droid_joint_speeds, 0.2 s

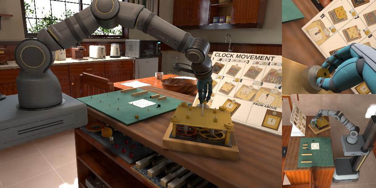R joints 26 52 -26 70 65 50 -84, 540 -316 101, 0 0 -100, 99 10 0, 18, tips 13 25 104, 20 55 105, 5 55 105. Torso joints 595. Base. Camera -142 -713 323, 65 71 -26, 74 -67 1

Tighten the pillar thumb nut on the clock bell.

[-0.02, -0.01, -0.01, 0.02, 0.01, -0.04, 0.05, 0.98, 0.003, 0.028, -0.012, -0.003, -0.015, -0.005, 0.000, -0.016, -0.005, 0.000, 0.000, 0.000, 0.00]
